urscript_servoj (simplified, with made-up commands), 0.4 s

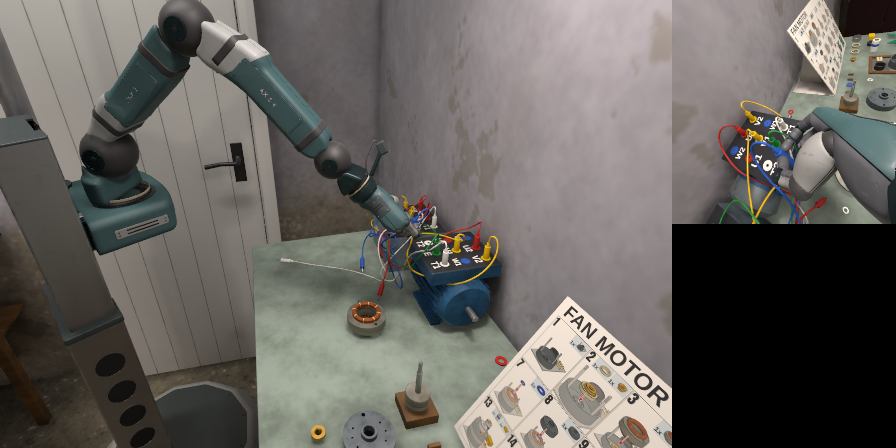R joints 51 39 101 -4 87, 512 -499 224, 81 -4 -59, -33 -85 -41, 1, tips 15 35 106, 18 57 108, 6 45 62. Torso joints 754. Base. Camera -112 -967 657, 56 67 -49, 75 -66 -3
servoj([0.8854, 0.6768, 1.7609, -0.0702, 1.5254])
rq_move(251)
set_thumb([0.015, 0.035, 0.106])
set_index([0.018, 0.057, 0.108])
set_middle([0.006, 0.045, 0.062])
set_torso([0.754])
set_base([0.000, 0.000, 0.0000])

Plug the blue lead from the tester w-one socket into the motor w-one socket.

servoj([0.9367, 0.8113, 1.5749, -0.2963, 1.3757])
rq_move(255)
set_thumb([0.017, 0.051, 0.097])
set_index([0.022, 0.040, 0.096])
set_middle([0.006, 0.044, 0.063])
set_base([0.000, 0.000, 0.0002])
